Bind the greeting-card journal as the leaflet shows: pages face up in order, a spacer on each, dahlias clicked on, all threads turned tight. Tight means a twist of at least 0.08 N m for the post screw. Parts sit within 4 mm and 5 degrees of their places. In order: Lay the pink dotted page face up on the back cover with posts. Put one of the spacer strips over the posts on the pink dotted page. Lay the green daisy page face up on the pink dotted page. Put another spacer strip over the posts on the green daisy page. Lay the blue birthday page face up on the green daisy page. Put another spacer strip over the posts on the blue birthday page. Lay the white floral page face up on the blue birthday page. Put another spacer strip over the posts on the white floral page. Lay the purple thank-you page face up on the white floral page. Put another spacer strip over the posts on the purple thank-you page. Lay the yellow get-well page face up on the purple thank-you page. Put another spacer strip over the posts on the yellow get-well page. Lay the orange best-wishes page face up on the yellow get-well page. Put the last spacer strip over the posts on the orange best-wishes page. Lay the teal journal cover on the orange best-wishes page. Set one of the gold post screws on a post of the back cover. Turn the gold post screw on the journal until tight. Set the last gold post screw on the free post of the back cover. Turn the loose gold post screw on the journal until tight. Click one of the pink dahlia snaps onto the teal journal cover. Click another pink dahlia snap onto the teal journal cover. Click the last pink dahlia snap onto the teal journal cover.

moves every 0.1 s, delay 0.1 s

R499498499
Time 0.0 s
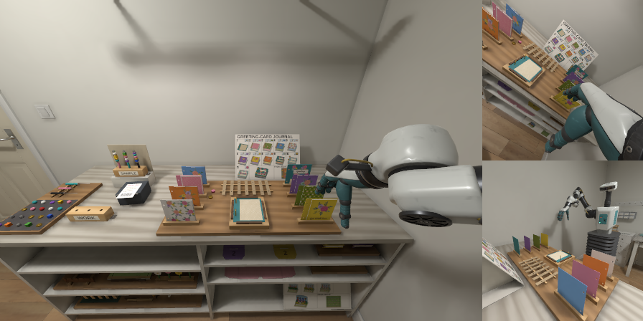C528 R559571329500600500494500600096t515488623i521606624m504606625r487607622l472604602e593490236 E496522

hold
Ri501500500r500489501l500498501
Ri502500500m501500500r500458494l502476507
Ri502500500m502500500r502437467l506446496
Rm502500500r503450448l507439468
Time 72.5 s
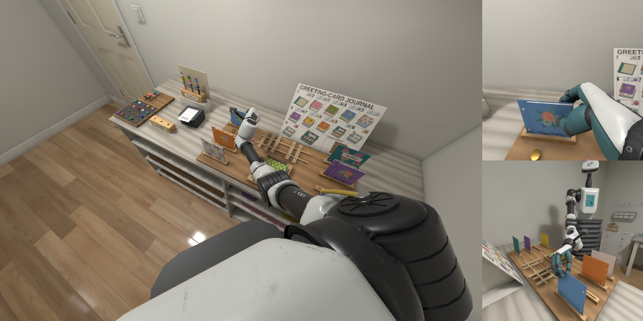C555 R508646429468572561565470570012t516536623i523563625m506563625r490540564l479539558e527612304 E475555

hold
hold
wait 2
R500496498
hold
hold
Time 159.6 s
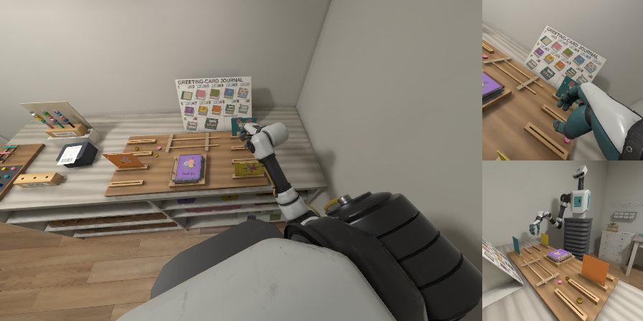C555 R506635374472595512475481595026t515526624i524567625m506567625r490540566l479539560e549626276 E475555

B497500477
B499500489
hold
hold
hold
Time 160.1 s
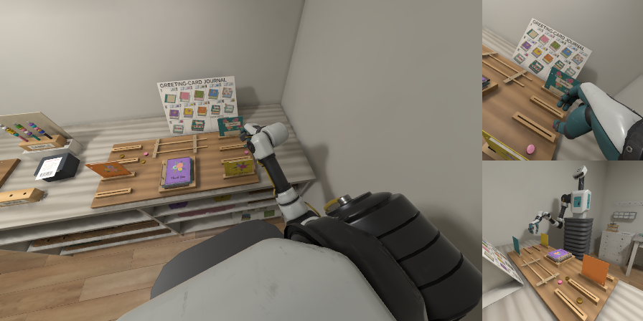C555 R506635374472595512475481595026t515526624i524567625m506567625r490540566l479539560e549626276 E475555

hold
hold
R504494490502504506500
R508488480504508513500
R515483468506511521500
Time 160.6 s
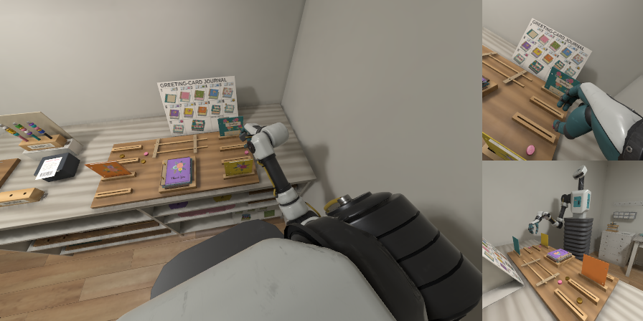C555 R506634373470595513477480595026t515526624i524567625m506567625r490540566l479539560e551626275 E475555

R518481462506511525500
R521491460503510524500
R521503464500508521500
R517515475499505515500
R511519487499502509500
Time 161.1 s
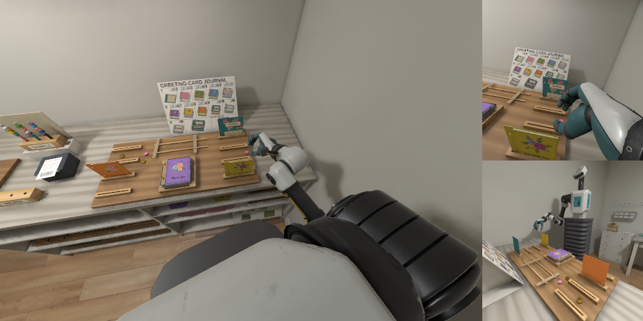C555 R513629358443578526502470595026t515526624i524567625m506567625r490540566l479539560e576620253 E475555

R505515496
R501507499499500501500
hold
hold
hold
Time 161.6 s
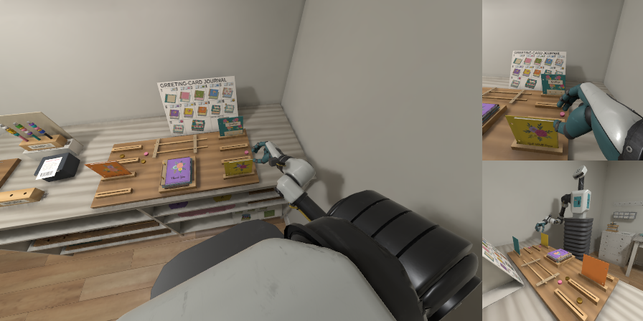C555 R517635354437573526506471596026t515526624i524567625m506567625r490540566l479539560e583616247 E475555

hold
R498500501
R498500502
R498500502
hold
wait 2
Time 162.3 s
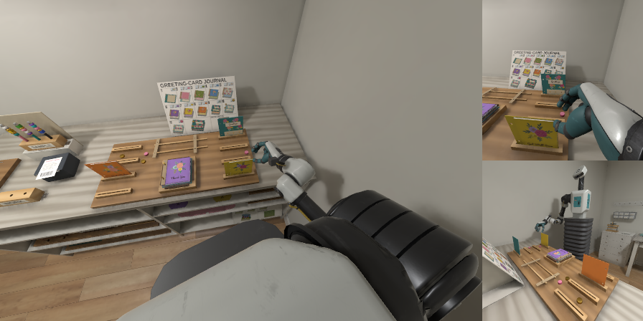C555 R517635354437573526506471596026t515526624i524567625m506567625r490540566l479539560e583616248 E475555

R492508498t500502500m500499500
R486516496501500500500t501508499i499497500m500496499r500500499l500500499
R481522494502500500500t500503500i499500500m500499500r499500500
R481521493t501509498i499496499m500496499r500500498l500500498
R485518492t500501500i500499500m500499500r500500501l501500500
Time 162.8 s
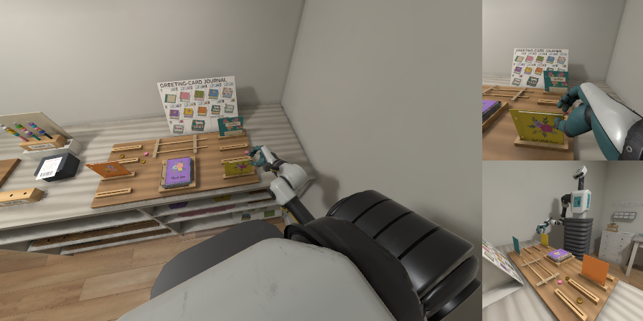C555 R512641353437573527506470595020t515531624i523566625m506565625r490540565l478539559e573621244 E475555

R490512492t500507498i500496499m500496499r500500499l501500499
R496507494t499498501i501502501m500500501r500500501l500500501
R498502497t499495501i501501501m500501501
hold
Rm500501500
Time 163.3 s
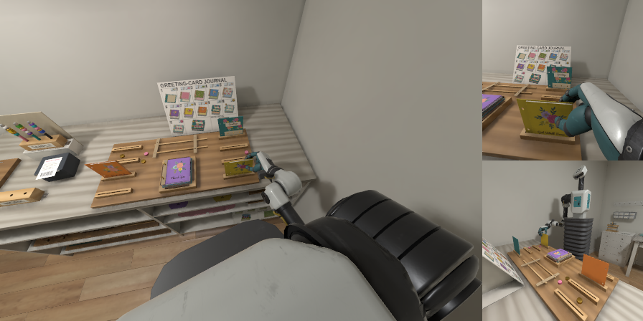C555 R509646350437573528506469595018t515532624i524565625m506564625r490540566l478539559e564623239 E475555

hold
Rt501511499
Rt503518495
Rt503518494
Rt504517493
Rt503514494
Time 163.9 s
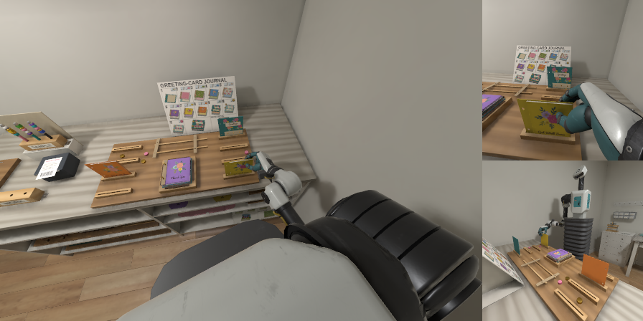C555 R509646350437573528506469595004t517545620i524565626m506565625r490540566l478539559e564623238 E475555

Rt502512494
Rt502513493
Rt501513493i499497499
Rt501511494
Ri499495499m500496499
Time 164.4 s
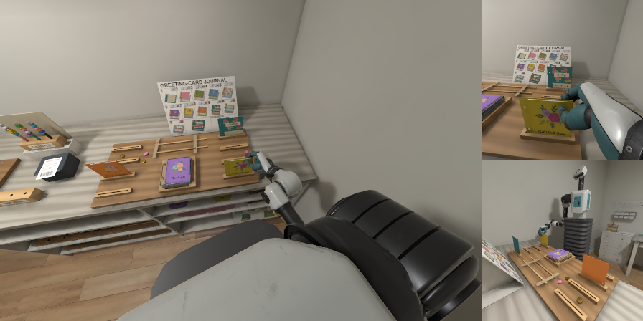C555 R509646350437573528506469595000t519555617i524568626m506568626r490540566l478539559e564623238 E475555

Rt501509495
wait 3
R499489500
R499478500
R499470502496500501500
R498471504491501502500
R498476507484502504500
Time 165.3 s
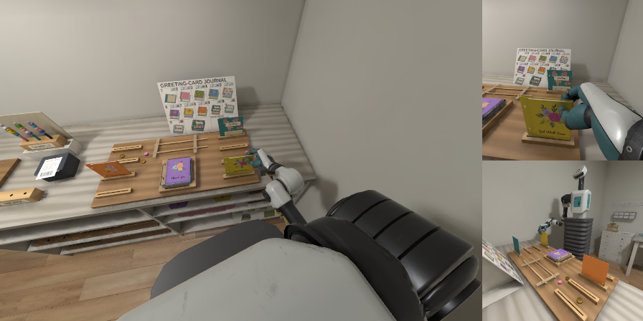C555 R509640350437573527506471595000t519556617i524569626m506568626r490540566l478539559e567623240 E475555

R498483509477504505500
R499489510472505505500
R499493510470506505500
R499495510469506504500
R500496509469507504500
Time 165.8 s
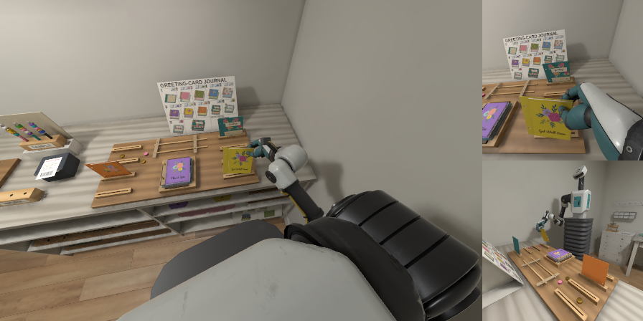C555 R509632353432573504514508599000t519556617i524569626m506568626r490540566l478539559e574621258 E475555

R500496508469507503500
R501495506469508503500
R501495506472507503500
R501495504476506502500
R500497502485503501500
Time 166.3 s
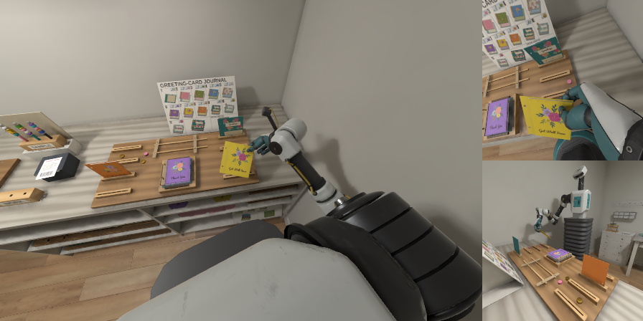C555 R509631356425563478523555580000t519556617i524569626m506568626r490540566l478539559e578616279 E475555

hold
hold
R499498499500500500500
hold
hold
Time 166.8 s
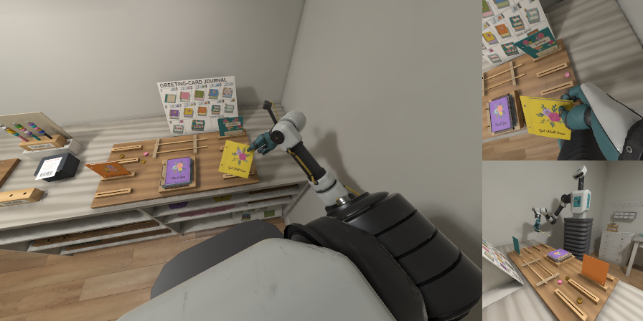C555 R509630356424559472524566571000t519556617i524569626m506568626r490540566l478539559e577614284 E475555

R499499500 B501500503
B502501511
B504503523
B506505536
B508507549
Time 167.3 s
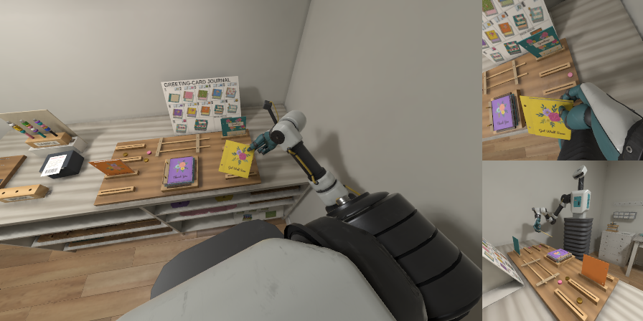C555 R509630356424558472524566571000t519556617i524569626m506568626r490540566l478539559e577614284 E475555

B510508559
B512509567
B513509573
B513510578
B513511579
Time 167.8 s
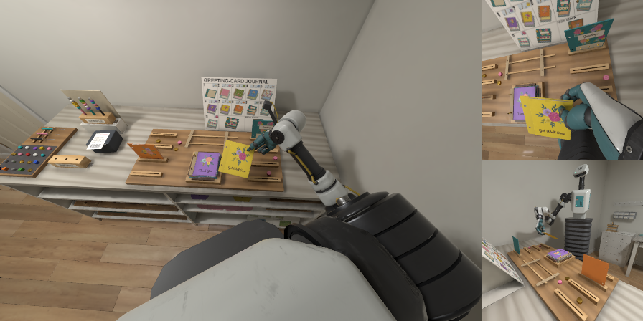C555 R509630356424558472524566571000t519556617i524569626m506568626r490540566l478539559e577614284 E475555

B513511580
B513510577
B512510573
B511509565
B510508557
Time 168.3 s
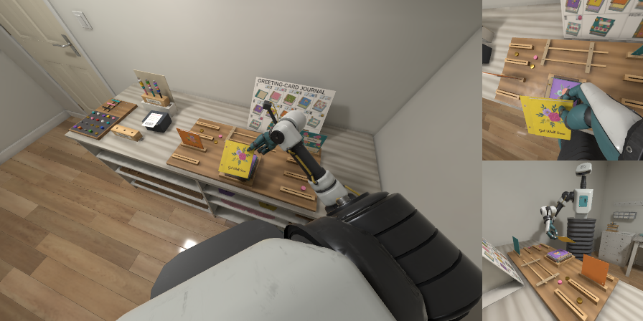C555 R509630356424559472524566571000t519556617i524569626m506568626r490540566l478539559e577614284 E475555

B508506547
B506504535
B504503523
hold
hold
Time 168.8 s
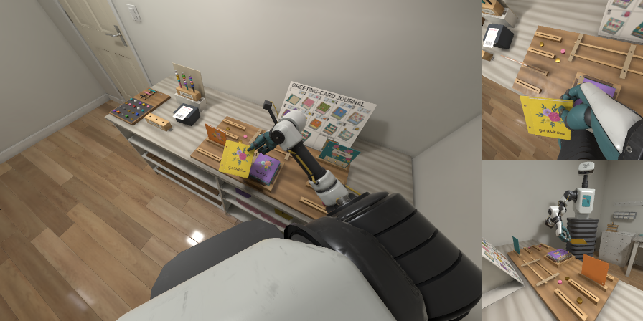C555 R510630356424559472525566571000t519556617i524569626m506568626r490540566l478539559e578614284 E475555

hold
hold
hold
hold
R509503503494502499500
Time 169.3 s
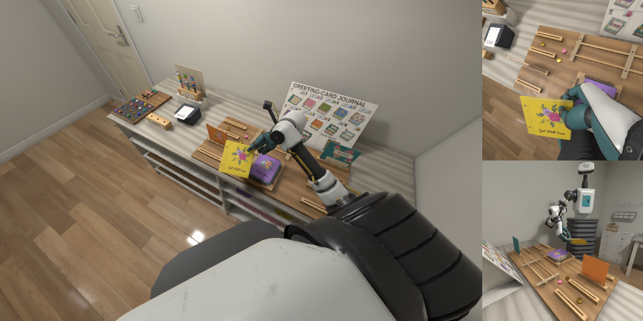C555 R509630356424558472524566571000t519556617i524569626m506568626r490540566l478539559e577614284 E475555

R522507507487504498500
R538512512478508497500
R549515514473510498500
R556517514471513499500
R558519512472514501500
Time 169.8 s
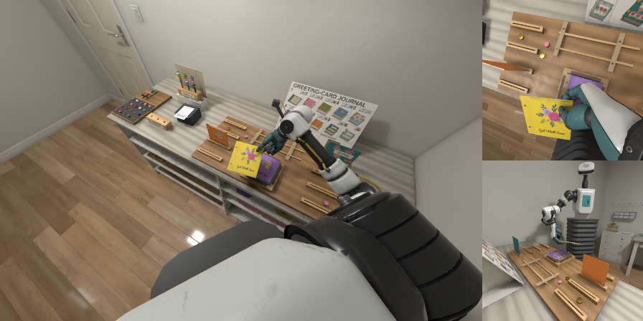C555 R522634359422552465532580551000t519556617i524569626m506568626r490540566l478539559e586605290 E475555

R549521508477513502500
R536524504483510502500
R519526501491506501500
R506525500
R499516499
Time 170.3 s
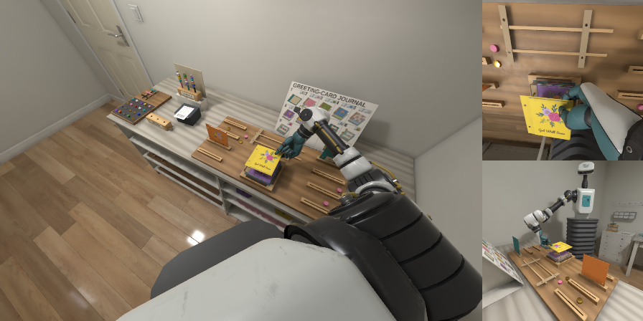C555 R542645363414537465535593514000t519556617i524569626m506568626r490540566l478539559e589599295 E475555

R498506499
hold
R500498499500500499500
hold
hold
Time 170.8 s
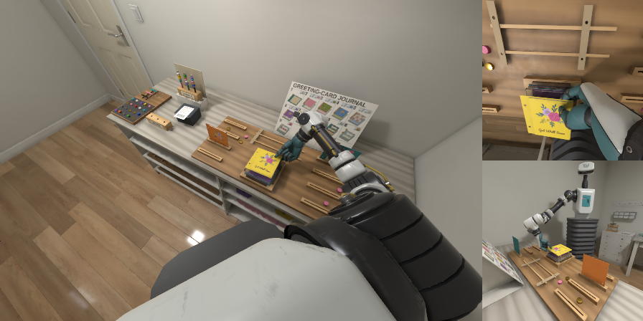C555 R543649363414538465535593514000t519556617i524569626m506568626r490540566l478539559e587601294 E475555

R500500498502501500500
R500502497
R501503497502501500500
R500503499
R500504499
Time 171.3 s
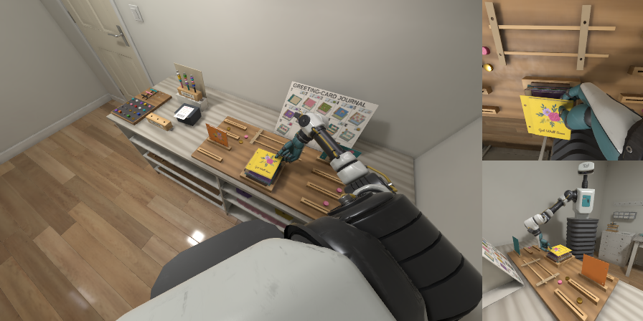C555 R543650362414538466535592515000t519556617i524569626m506568626r490540566l478539559e588601293 E475555

R499505499500500499500
R498503500498500496500
R497500500497500494500
R497498500497500495500
hold
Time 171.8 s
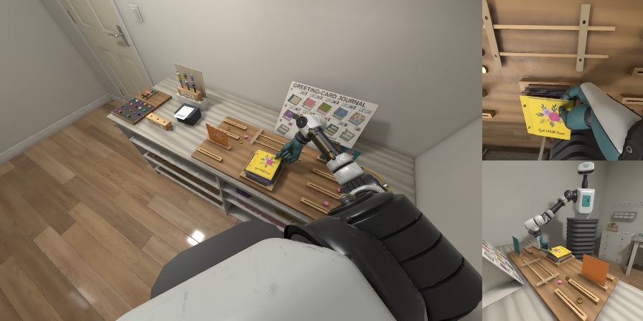C555 R543653363416541466539591513000t519556617i524569626m506568626r490540566l478539559e586603294 E475555

hold
hold
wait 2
R499497498
hold
hold
